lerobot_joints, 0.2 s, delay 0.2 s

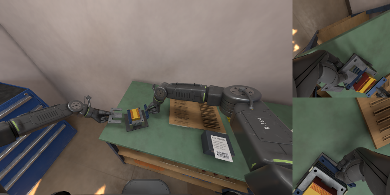R joints 83 26 -104 85 95 -60 135, 524 -7 937, -13 78 -61, 15 -59 -79, 1, tips 12 33 104, 19 47 105, 5 46 105, -8 36 47, -19 35 43. L joints 64 67 -91 95 127 -45 94, 483 214 946, 10 -99 -13, -7 -14 99, 0, tips 13 -33 104, 21 -47 105, 4 -45 105, -9 -36 47, -18 -35 42. Torso joints 793. Base. Head 0 46. Camera 135 2 1464, 69 0 -72, 0 -100 0
{"right_j1.pos": 83.2, "right_j2.pos": 25.6, "right_j3.pos": -104.0, "right_j4.pos": 84.8, "right_j5.pos": 94.6, "right_j6.pos": -59.8, "right_j7.pos": 135.5, "right_grip.pos": 1, "right_thumb_x.pos": 12.1, "right_thumb_y.pos": 33.2, "right_thumb_z.pos": 104.0, "right_index_x.pos": 19.0, "right_index_y.pos": 47.0, "right_index_z.pos": 104.9, "right_middle_x.pos": 4.7, "right_middle_y.pos": 46.4, "right_middle_z.pos": 104.7, "right_ring_x.pos": -8.2, "right_ring_y.pos": 36.3, "right_ring_z.pos": 46.9, "right_little_x.pos": -18.5, "right_little_y.pos": 35.2, "right_little_z.pos": 42.8, "left_j1.pos": 64.2, "left_j2.pos": 67.3, "left_j3.pos": -91.2, "left_j4.pos": 95.3, "left_j5.pos": 127.0, "left_j6.pos": -44.6, "left_j7.pos": 93.8, "left_grip.pos": 0, "left_thumb_x.pos": 13.3, "left_thumb_y.pos": -33.2, "left_thumb_z.pos": 104.3, "left_index_x.pos": 20.7, "left_index_y.pos": -46.8, "left_index_z.pos": 105.5, "left_middle_x.pos": 3.5, "left_middle_y.pos": -45.5, "left_middle_z.pos": 105.4, "left_ring_x.pos": -8.6, "left_ring_y.pos": -36.3, "left_ring_z.pos": 46.8, "left_little_x.pos": -18.4, "left_little_y.pos": -34.9, "left_little_z.pos": 42.5, "t1.pos": 793.2, "forward.pos": 0.0, "left.pos": 0.0, "turn_left.pos": 0.0, "pan.pos": 0.0, "tilt.pos": 45.8}

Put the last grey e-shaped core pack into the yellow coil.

{"right_j1.pos": 83.2, "right_j2.pos": 25.7, "right_j3.pos": -104.0, "right_j4.pos": 84.8, "right_j5.pos": 94.6, "right_j6.pos": -59.8, "right_j7.pos": 135.5, "right_grip.pos": 0, "right_thumb_x.pos": 12.7, "right_thumb_y.pos": 45.1, "right_thumb_z.pos": 99.7, "right_index_x.pos": 18.0, "right_index_y.pos": 39.0, "right_index_z.pos": 101.9, "right_middle_x.pos": 4.4, "right_middle_y.pos": 39.9, "right_middle_z.pos": 101.5, "right_ring_x.pos": -8.3, "right_ring_y.pos": 36.5, "right_ring_z.pos": 46.9, "right_little_x.pos": -18.2, "right_little_y.pos": 35.3, "right_little_z.pos": 42.7, "left_j1.pos": 59.7, "left_j2.pos": 67.2, "left_j3.pos": -91.1, "left_j4.pos": 95.5, "left_j5.pos": 132.2, "left_j6.pos": -40.5, "left_j7.pos": 92.3, "left_grip.pos": 1, "left_thumb_x.pos": 13.8, "left_thumb_y.pos": -49.3, "left_thumb_z.pos": 97.5, "left_index_x.pos": 18.7, "left_index_y.pos": -38.6, "left_index_z.pos": 102.4, "left_middle_x.pos": 4.5, "left_middle_y.pos": -37.4, "left_middle_z.pos": 101.7, "left_ring_x.pos": -8.9, "left_ring_y.pos": -35.7, "left_ring_z.pos": 46.5, "left_little_x.pos": -18.1, "left_little_y.pos": -34.9, "left_little_z.pos": 42.4, "t1.pos": 793.4, "forward.pos": 0.0, "left.pos": 0.0, "turn_left.pos": 0.0, "pan.pos": 0.1, "tilt.pos": 45.8}
